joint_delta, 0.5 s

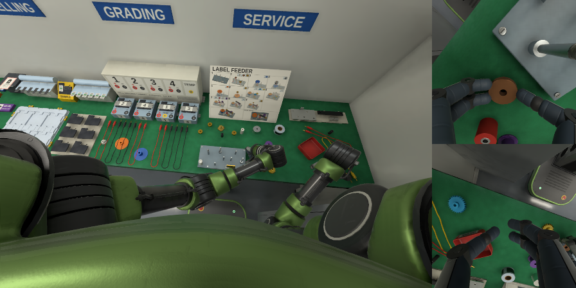R joints 34 -11 132 -19 -85 -153, 343 -441 143, 0 0 -100, -42 91 0, 13, tips 0 -16 146, 12 15 147, -12 14 147. L joints -59 21 69 -39 -97 -83, 398 -173 6, -1 0 -100, 75 66 -1, 34, tips 0 26 128, 12 -25 130, -12 -25 130. Torso joints 659. Base. Camera 93 4 843, 42 4 -91, 10 -100 0

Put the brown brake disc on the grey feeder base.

R499500500500500500500t500500500i500501500m500500500 L563446731485453282485t500492497i500506498m500507498 B500500500
